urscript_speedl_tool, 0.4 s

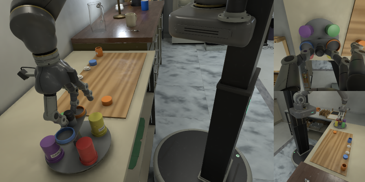R -239 368 441, 0 100 0, 21 0 98, 34, tips 0 -30 175, 30 106 171, 0 28 178, -30 96 176. Base. Camera 533, -4 56 83, 100 8 0

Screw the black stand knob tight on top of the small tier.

speedl(in_tool([0.001, 0.003, 0.001, -0.01, -0.02, -1.94]), a=5)
rq_move(182)
set_thumb([0.000, -0.003, 0.003])
set_index([0.000, 0.039, -0.029])
set_middle([0.000, 0.005, 0.003])
set_ring([0.000, 0.053, -0.033])
set_base([0.000, 0.000, 0.000])
